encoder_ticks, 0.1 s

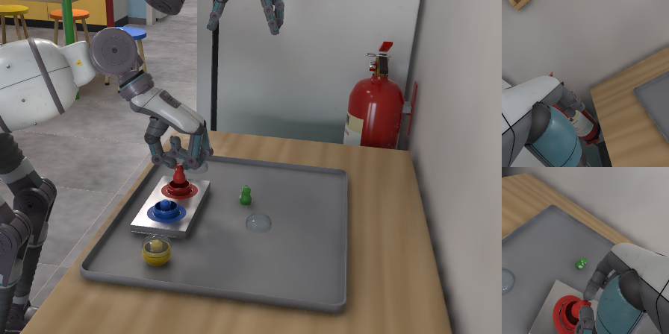R joints 13 41 -5 123 21 -76 35, 563 -359 832, 0 0 -100, 98 -17 0, 2, tips 24 41 134, 27 71 136, 9 55 81. L joints 71 21 -54 116 26 -107 60, 661 -34 1048, 0 0 -100, -100 0 0, 119, tips 21 14 152, 30 -130 154, 6 -130 154. Torso joints 510. Camera 719 -1364 1324, -2 90 -43, 100 4 5
2197,2514,1994,3449,2289,1183,2445,2,24,41,134,27,71,136,9,55,81,2858,2287,1436,3368,2343,835,2736,119,21,14,152,30,-130,154,6,-130,154,510

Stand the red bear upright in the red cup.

2192,2509,1989,3438,2281,1198,2443,0,24,45,132,28,68,134,9,55,82,2858,2287,1436,3368,2343,835,2736,119,21,14,152,30,-130,154,6,-130,154,510
